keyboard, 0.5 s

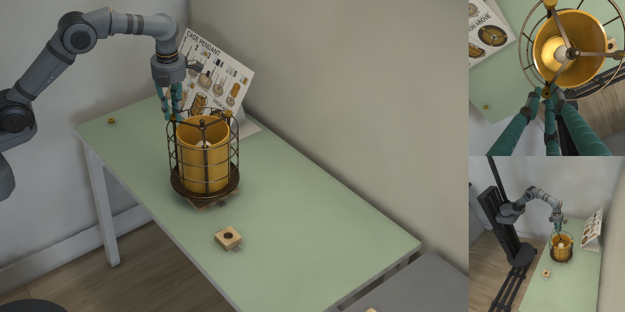R -193 1058 1507, 2 100 1, 78 -1 -62, 24. Base. Camera 1333, 0 63 78, 100 1 0

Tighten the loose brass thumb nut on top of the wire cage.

> w1 e33 x10
